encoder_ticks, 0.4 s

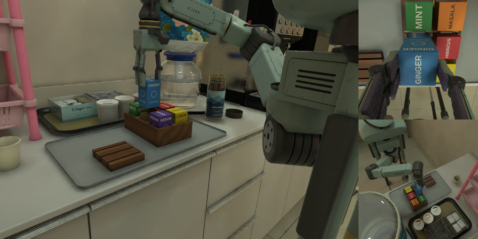R joints 41 117 -68 94 -60 108 -123, 668 102 192, 0 0 -100, 9 -100 0, 51. Torso joints 618. Base. Camera 7 464 320, 76 -56 -33, -58 -81 5
2518,3382,1273,3114,1363,3273,652,51,618,0,0,2048

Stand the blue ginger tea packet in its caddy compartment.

2532,3341,1246,3178,1331,3230,672,49,618,0,0,2048
